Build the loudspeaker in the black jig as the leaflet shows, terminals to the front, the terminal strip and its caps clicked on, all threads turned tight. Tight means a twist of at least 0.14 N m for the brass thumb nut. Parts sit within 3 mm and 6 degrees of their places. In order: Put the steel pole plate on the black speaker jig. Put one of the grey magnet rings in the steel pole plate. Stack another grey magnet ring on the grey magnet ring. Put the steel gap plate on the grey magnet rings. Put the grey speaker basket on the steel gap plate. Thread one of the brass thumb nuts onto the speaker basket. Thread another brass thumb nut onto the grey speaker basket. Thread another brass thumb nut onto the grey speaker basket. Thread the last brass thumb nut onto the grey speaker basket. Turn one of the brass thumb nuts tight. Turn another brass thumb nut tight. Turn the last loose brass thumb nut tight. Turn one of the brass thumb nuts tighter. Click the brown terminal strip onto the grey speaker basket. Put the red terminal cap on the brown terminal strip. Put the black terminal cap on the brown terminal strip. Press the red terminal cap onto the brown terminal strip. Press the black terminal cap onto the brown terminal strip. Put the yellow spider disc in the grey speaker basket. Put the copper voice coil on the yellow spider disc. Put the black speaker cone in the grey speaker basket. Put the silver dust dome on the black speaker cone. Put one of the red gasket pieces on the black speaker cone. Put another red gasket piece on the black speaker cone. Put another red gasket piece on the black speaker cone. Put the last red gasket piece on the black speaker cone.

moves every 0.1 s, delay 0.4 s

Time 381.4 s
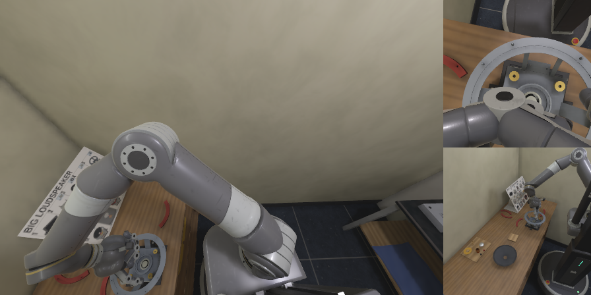C549 R421683272538592513520505402033t500529622i530447560m500586678r470446558e462559302

R508512500t500500499
R504505500t500501501
R502501500t500501501m500502500
Rt500500499m500504499
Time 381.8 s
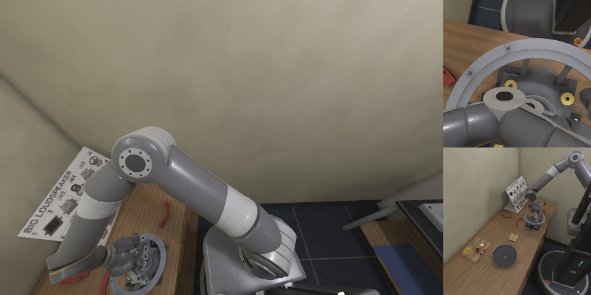C549 R425692272538592513520505402033t500530623i530447560m500586678r470446558e460562303

Rt500499499m500504499
Rt500499500m500504498
Rt500500502
R502503501t500501501
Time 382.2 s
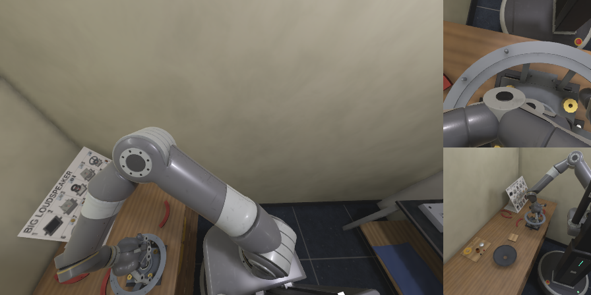C549 R426694272538592512520505402032t500530622i530447560m500586679r470446558e460563304

R503509505500499500500t500500499
R501512506m500502499
R494507504t500499500m500499500
R489503500t500500502m500498501
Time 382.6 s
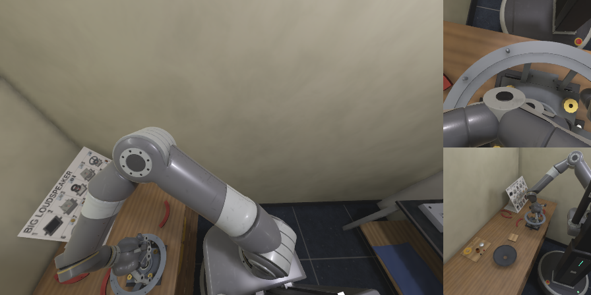C549 R426694273538592512520505402034t500530624i530447560m500588678r470446558e460563304

R487502496t500501501m500496502
R484501498t500500499m500492503
R482499502m500487505
R486495503t500500499m500482506
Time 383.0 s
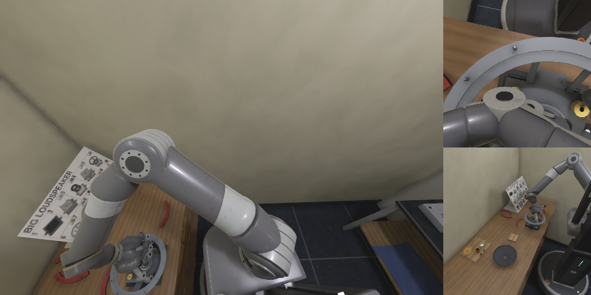C549 R424698274538592513521505402038t500529623i530447560m500590676r470446558e457566305

R495487500t500500502m500481506
R508486500t500501502m500482505
R523492504t500500499
R526499506t500499498m500499500
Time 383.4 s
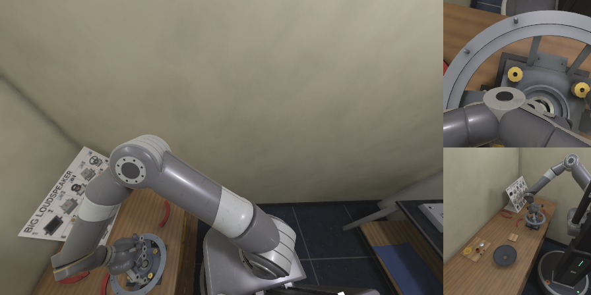C549 R418697273538592512521505402036t500530622i530447560m500589678r470446558e456568303

R516502505t500500499m500508497
Rt500500502m500513496
Rt500501502m500510497
Rt500500499m500504499
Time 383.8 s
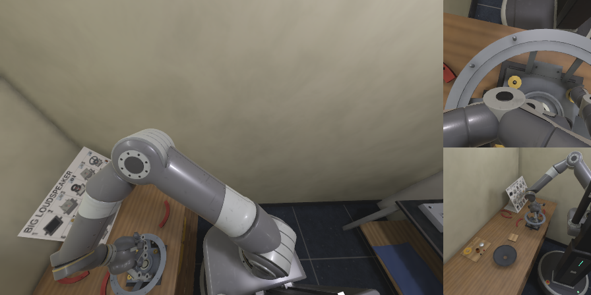C549 R425694274537592512520505402021t500530622i530447560m500575682r470446558e460563304

Rt500499498
Rt500499500
R501506499t500500502
R502512499t500501501e495509503
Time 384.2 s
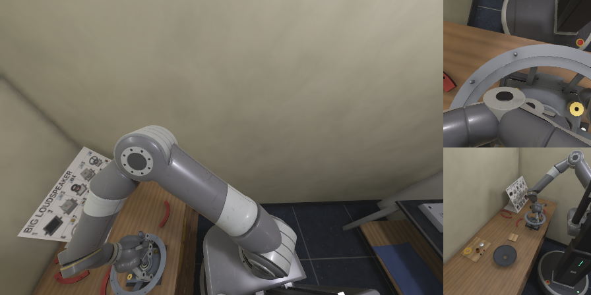C549 R426694275537592513520505402033t500530623i530447560m500586678r470446558e460562304

R497510499t500500499e494509503
R491504499
R488501498t500500499
R485501498t500500502
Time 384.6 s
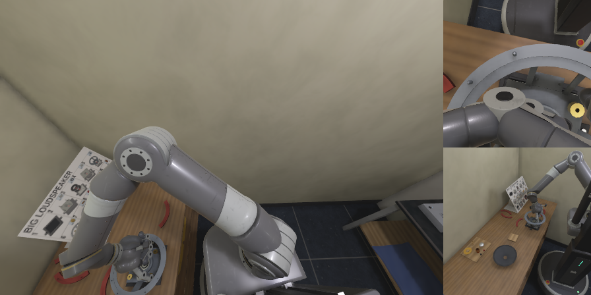C549 R426697274538592513520505402033t500530624i530447560m500587678r470446558e459564305

R483501501t500501502m500495502
R483498503t500500499m500488504
R490491501m500484505
R501485498t500500499m500481506
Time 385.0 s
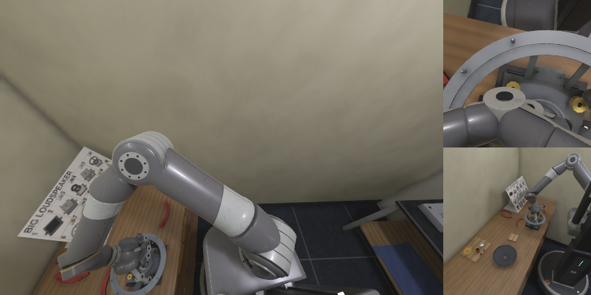C549 R422698273538592513521505402039t500529622i530447560m500592676r470446558e456567304

R516488501t500500502m500482505
R528497505t500500502m500491502
R523507505t500499499m500505499
R510514502t500499498m500515496
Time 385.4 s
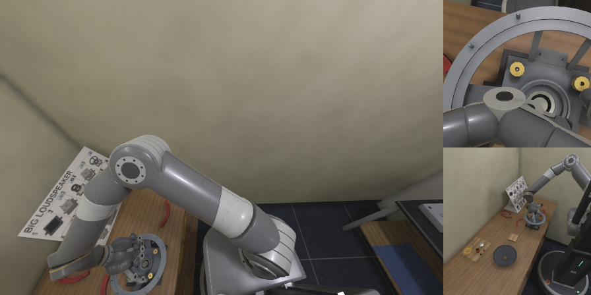C549 R418695273538592513520505402028t500530622i530447560m500581680r470446558e457567303

R497510499t500500499m500514496
R491504499t500501502m500509496
R488502498t500501502m500502499
R485502498t500500499m500498500
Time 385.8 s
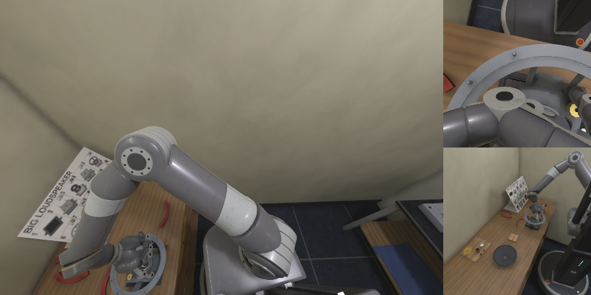C549 R426697274537592512520505402029t500530622i530447560m500582680r470446558e459564305

R484500500t500499498m500492503
R484498503t500499500m500485505
R491491501t500500502m500481506
R500485499t500501501m500481506
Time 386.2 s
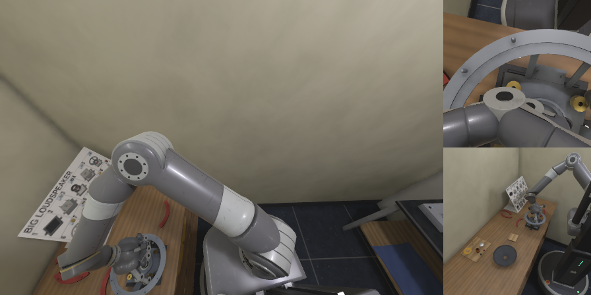C549 R422698273538592513521505402039t500530623i530447560m500593676r470446558e456567304

R516488501t500500499m500482505
R528497504m500492502
R523507505t500500499m500505499
R510514503t500501502m500515496
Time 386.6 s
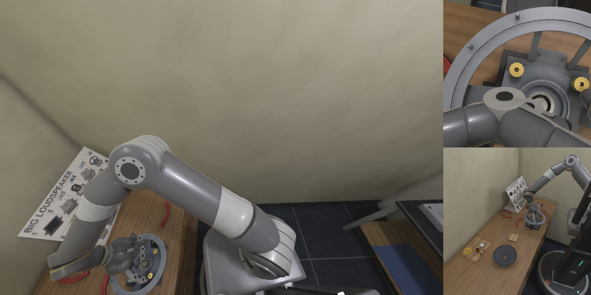C549 R419694273537592513520505402023t500530624i530447560m500577681r470446558e457567303

R498511499t500501502m500513496
R491504498t500500499m500510496
R488501498t500499498m500504498
R486501498t500499500m500499500
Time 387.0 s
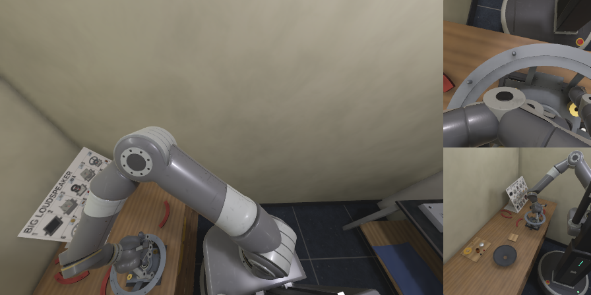C549 R426697274537592512520505402028t500530622i530447560m500581680r470446558e459564305

R484500500t500500502m500493503
R484498502t500501501m500486505
R491492501t500500499m500483506
R500485499m500481506e506493501
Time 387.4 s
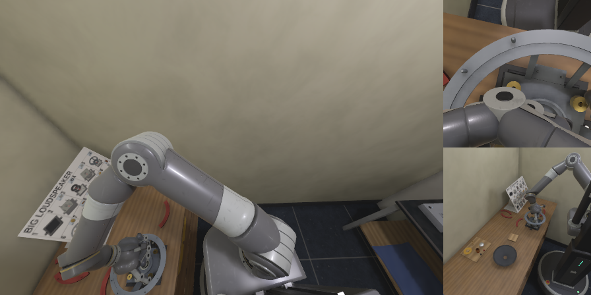C549 R422698273538592513521505402040t500530622i530447560m500593675r470446558e456567303

R516488501t500499500m500482505
R528498505t500500502m500490502
R523507505t500501501m500505499
R510514502t500500499m500514496
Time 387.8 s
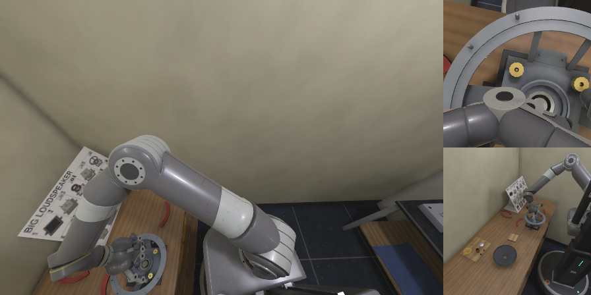C549 R419694273537592513520505402024t500530622i530447560m500577681r470446558e457566303

R497510499
R491504499t500500499m500510496
R489501498t500500502m500503499
R485502497t500501501
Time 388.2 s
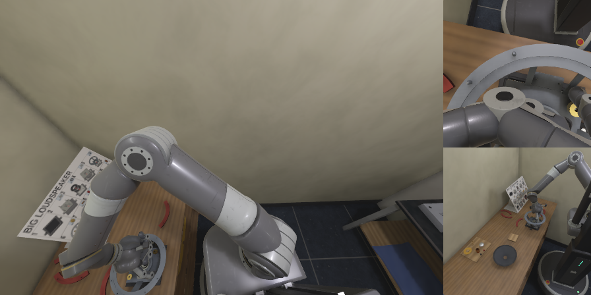C549 R426697274537592512520505402030t500530623i530447560m500584679r470446558e459564305

R483501500t500500499m500495502
R484498503m500488504
R491491501t500499500m500484505
R501485498t500500502m500481506
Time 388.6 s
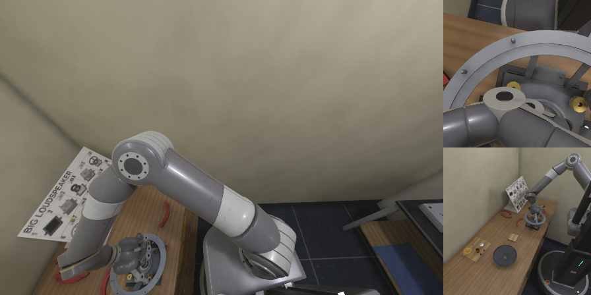C549 R422698273538592513521505402039t500530623i530447560m500593676r470446558e456567304

R516488500t500501502m500482505
R528497505t500500499m500490503
R523507505m500505499
R510514502t500500499m500514496
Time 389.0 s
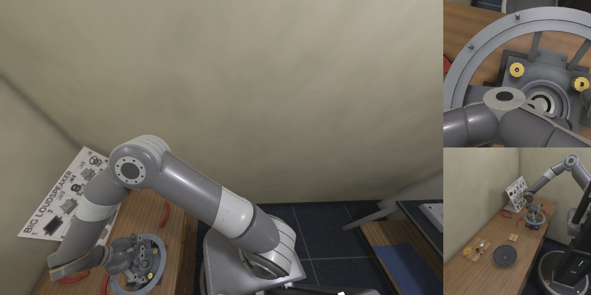C549 R418695273538592513520505402029t500529622i530447560m500581680r470446558e457566303

R497511499t500500502
R491504499t500501502m500510496
R488501498t500500499m500503498
R486502498
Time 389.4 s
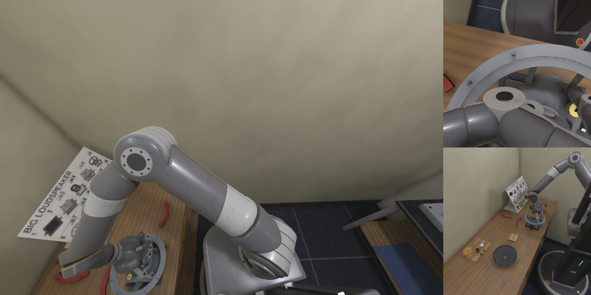C549 R426696274537592512520505402028t500530622i530447560m500581680r470446558e459564305

R484501500t500500499m500493502
R484497502t500500502m500487505
R491491501t500500502m500484506
R500485499t500499499m500484506
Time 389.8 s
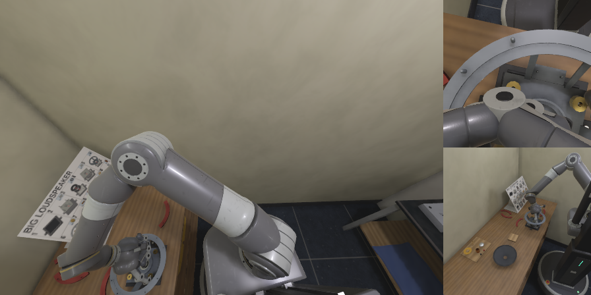C549 R422698273538592513521505402039t500530622i530447560m500593675r470446558e456567304

R516489501t500499498m500484505
R528497504t500500499m500491503
R522500504t500501502m500504499
R508500502t500501502m500511496
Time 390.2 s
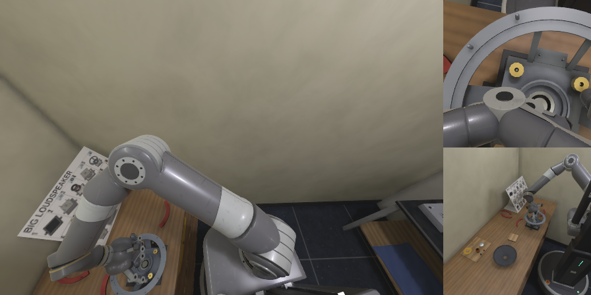C549 R418695273538592513520505402029t500530623i530447560m500582680r470446558e457566302

Rt500500499
Rt500499498
Rt500499500
R501506500t500500502e497505504
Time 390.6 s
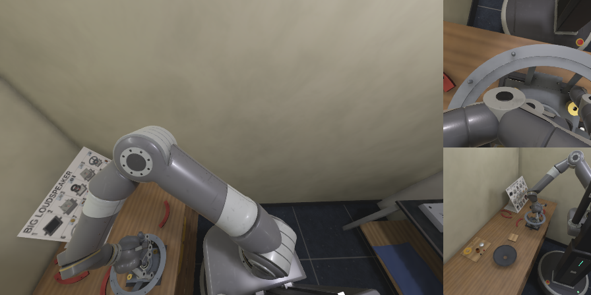C549 R426694274537592513520505402027t500530624i530447560m500581680r470446558e460562304

R501512499t500501501
R497510499t500500499
R491504499
R488502498t500500499
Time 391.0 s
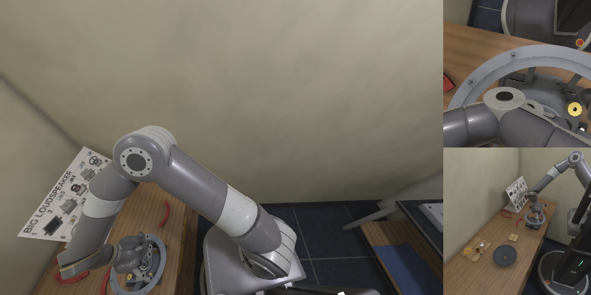C549 R426695274537592513520505402034t500529623i530447560m500586678r470446558e460563305

R486502499t500500502m500499501
R484500501t500501502m500495503
R484498503t500500499m500489505
R491491501m500482506
